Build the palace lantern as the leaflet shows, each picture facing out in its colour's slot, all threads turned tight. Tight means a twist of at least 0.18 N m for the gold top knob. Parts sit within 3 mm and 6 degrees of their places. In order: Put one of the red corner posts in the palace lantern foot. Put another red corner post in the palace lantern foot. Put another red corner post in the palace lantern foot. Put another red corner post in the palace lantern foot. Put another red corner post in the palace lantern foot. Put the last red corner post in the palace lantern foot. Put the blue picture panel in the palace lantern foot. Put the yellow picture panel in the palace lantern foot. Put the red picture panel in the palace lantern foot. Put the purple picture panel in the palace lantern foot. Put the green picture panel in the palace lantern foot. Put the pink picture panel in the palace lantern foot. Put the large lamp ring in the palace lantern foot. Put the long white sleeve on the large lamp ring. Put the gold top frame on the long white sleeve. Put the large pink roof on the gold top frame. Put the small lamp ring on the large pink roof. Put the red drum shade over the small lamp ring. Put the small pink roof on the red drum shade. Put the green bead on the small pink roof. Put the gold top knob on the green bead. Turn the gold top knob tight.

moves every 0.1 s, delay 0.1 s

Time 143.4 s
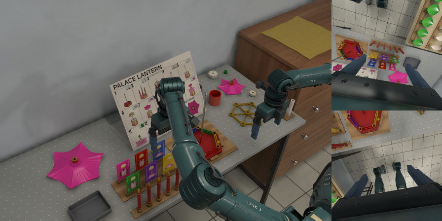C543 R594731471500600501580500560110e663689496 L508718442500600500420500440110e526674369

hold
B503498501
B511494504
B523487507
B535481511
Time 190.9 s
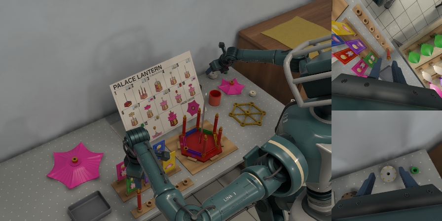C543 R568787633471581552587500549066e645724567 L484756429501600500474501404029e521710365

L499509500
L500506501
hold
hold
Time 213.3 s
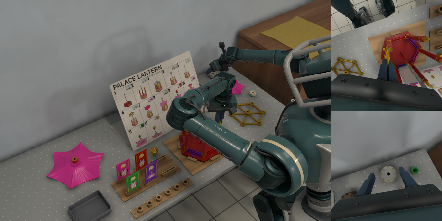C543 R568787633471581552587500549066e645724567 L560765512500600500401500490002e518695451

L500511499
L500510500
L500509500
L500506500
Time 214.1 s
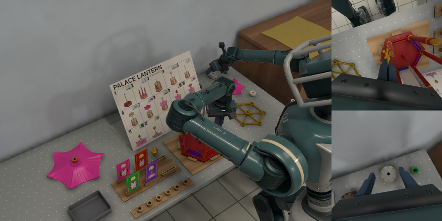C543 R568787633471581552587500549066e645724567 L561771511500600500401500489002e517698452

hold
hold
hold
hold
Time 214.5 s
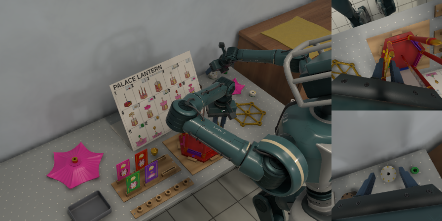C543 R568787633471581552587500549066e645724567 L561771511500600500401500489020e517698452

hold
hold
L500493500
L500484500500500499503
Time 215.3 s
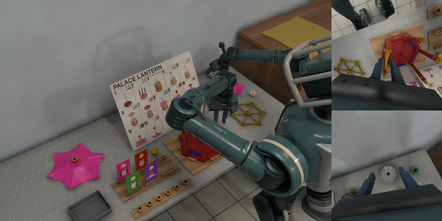C543 R568787633471581552587500549066e645724567 L561761510501600500400501493023e517694450

L488488452500524500500
L472495449500530500500
L457499455499535500500e481510438
L445500464499537500500e487512439
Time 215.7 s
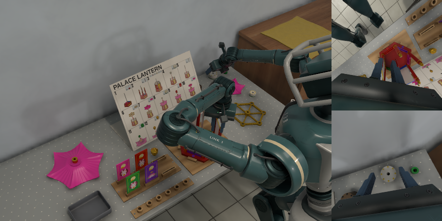C543 R568787633471581551587500549066e645724567 L554756490501600501405500530023e510692433

L438501475499536500500e492514447
L434501482499534500500e496514456
L432502487499528500500e499511468
L432502491500520500500
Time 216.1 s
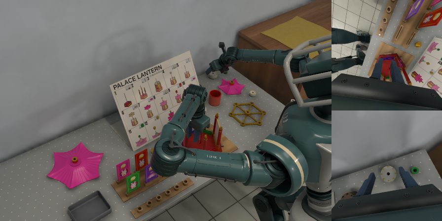C543 R568787633471581552587500549066e645724567 L528756481501600500431501572023e506698410

L432503493500511501500
L432504494
L436507494
L441510494
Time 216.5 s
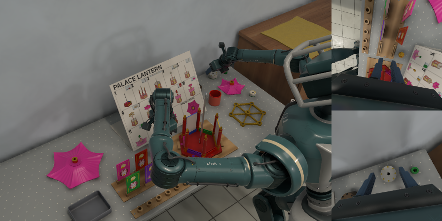C543 R568787633471581552587500549066e645724567 L500757478501600500442500581023e506702403

L454513494e499503504
L468514494
L483514496
L494513498
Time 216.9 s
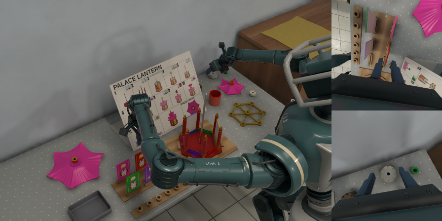C543 R568787633471581552587500549066e645724567 L483762475501600500442500581023e506703403

L499509500
L500506500
hold
hold
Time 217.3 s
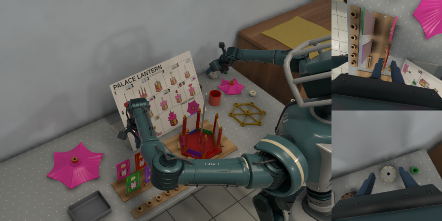C543 R568787633471581552587500549066e645724567 L482766475500600500442500581023e506705403

hold
L500508501
L499516501
L499520500
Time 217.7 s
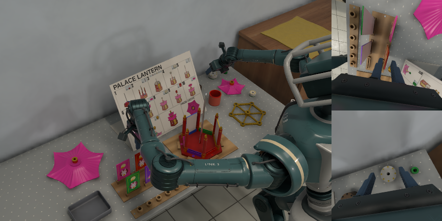C543 R568787633471581552587500549066e645724567 L482768475500600500442500581023e506706403

L500518500
L500511500
L500504500
hold
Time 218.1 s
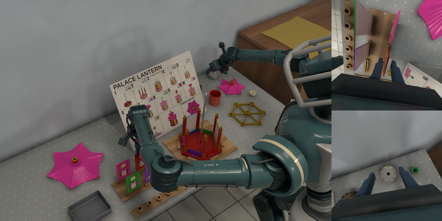C543 R567787633471581552587500549066e645724567 L482774475500600500442500581023e505708404

L500500500500500500477
hold
L500500500
hold
hold
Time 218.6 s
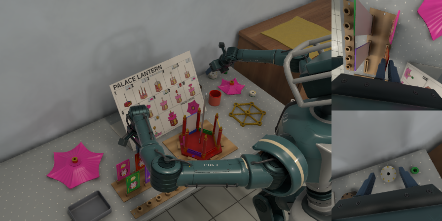C543 R568787633471581552587500549066e645724567 L482774475500600500442500581005e505708404

hold
hold
hold
L499492501
L500484502
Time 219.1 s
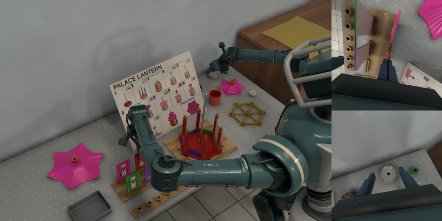C543 R568787633471581552587500549066e645724567 L482774475501600499442501581002e505708404

L506475504
L515471506e502486496
L533474505
L550481505
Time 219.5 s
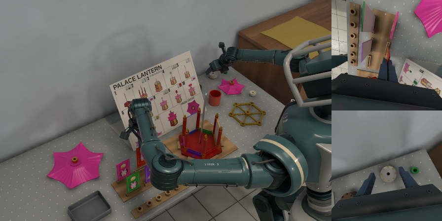C543 R568787633471581552587500549066e645724567 L485765476500600500442500581002e506705403

L562489504
L567496502
L568500501
L569502502e500492513
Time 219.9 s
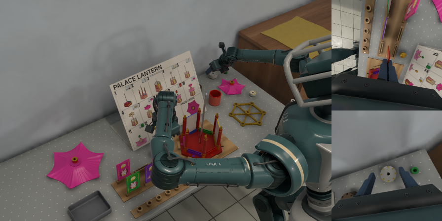C543 R568787633471581552587500549066e645724567 L509760478499600500442500581002e506702402

L569503506
L568503509
L564502515
L559501521
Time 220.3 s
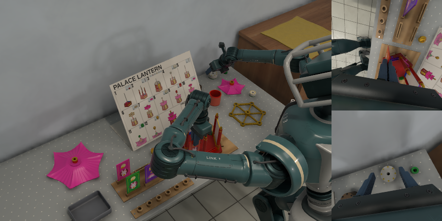C543 R568787633471581552587500549066e645724567 L537760480500600500441500581002e506699411

L544500526
L527499528e509494541
L506501527e506497525
L493504523e503500513
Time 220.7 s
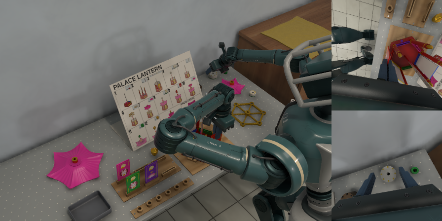C543 R568787633471581552587500549066e645724567 L556760489500600500442501581002e509697431

L491508515e501505507
L495509507
L498508502
L499506500
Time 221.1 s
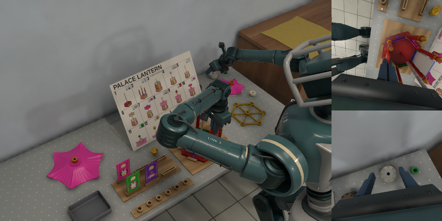C543 R567787633471581552587500549066e645724567 L554763496501600500442501581002e510698435

L500503500
hold
hold
L500504500
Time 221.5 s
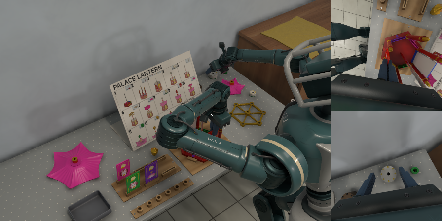C543 R568787633471581552587500549066e645724567 L554765496501600500442500581002e510699435

L499508500
L499511500
L499511500
L500511500
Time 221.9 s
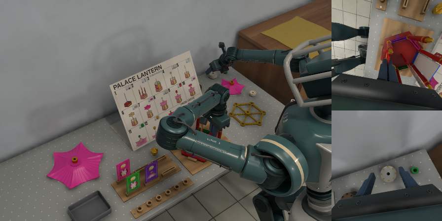C543 R568787633471581552587500549066e645724567 L553768496501600500442500581002e509700436

L500510500
L500506500
hold
hold
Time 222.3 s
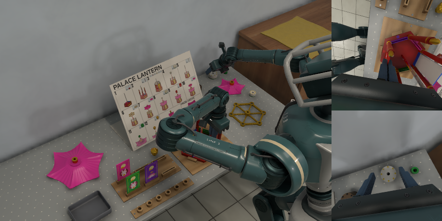C543 R568787633471581552587500549066e645724567 L553771496501600500442500581002e509702436

L500501500500500500518
hold
hold
hold
hold
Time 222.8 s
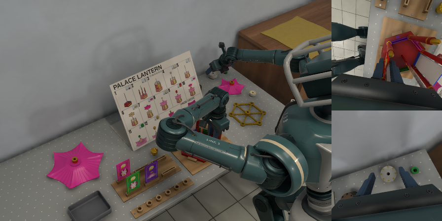C543 R568787633471581552587500549066e645724567 L553771496501600500442500581020e509702436

hold
hold
hold
L500493500
L500485499500500500503
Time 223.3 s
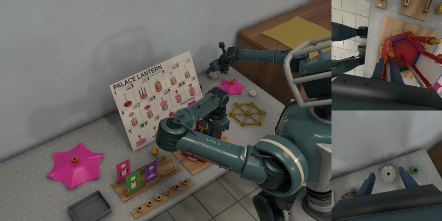C543 R568787633471581552587500549066e645724567 L553771496501600500442500581020e509702436

L499475498
L496469495
L486472485e496486475
L474479473e493491459
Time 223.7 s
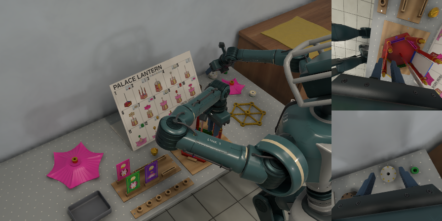C543 R568787633471581552587500549066e645724567 L552760495501600500442500581023e509698434

L460490464e491502445
L451499462e494508441
L443505467e497512443
L439506473e501512453
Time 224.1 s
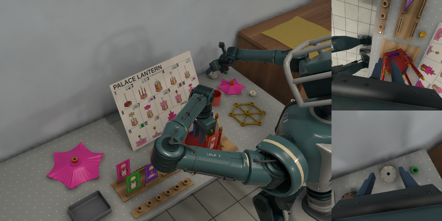C543 R567787633471581552587500549066e645724567 L534757480501600500442500581023e506698413

L437504476e503512462
L437502475e505508467
L441502474
L447504472
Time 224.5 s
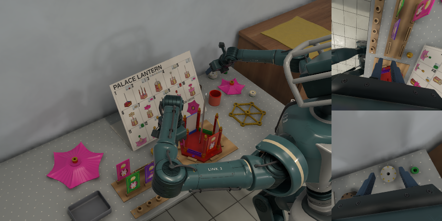C543 R568787633471581552587500549066e645724567 L508759470501600500442500581023e507702396

L460509476
L473512482
L486513491
L495513497
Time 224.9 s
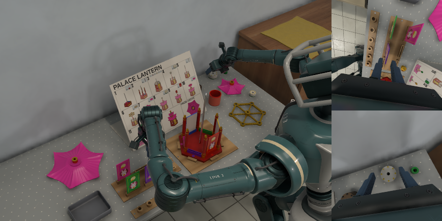C543 R568787633471581552587500549066e645724567 L493762461501600500442500581023e509706387

L499510500
L500506500
hold
hold
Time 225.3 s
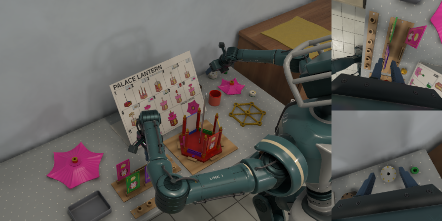C543 R568787633471581552587500549066e645724567 L492766460500600500442500581023e509707387

hold
L501508501
L501516501
L501520500
L500518500
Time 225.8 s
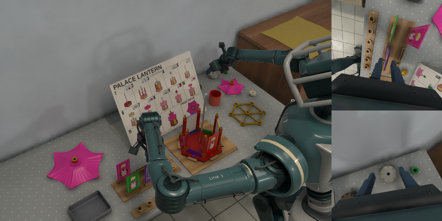C543 R568787633471581552587500549066e645724567 L493769460500600500442500581023e509708387

L500511500e500499500
hold
hold
L500500500501501500477
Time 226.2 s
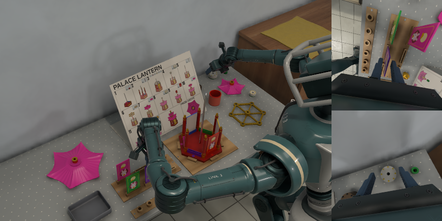C543 R567787633471581552587500549066e645724567 L493774460500600500442500581023e509708387

hold
L500500500500500500500
hold
hold
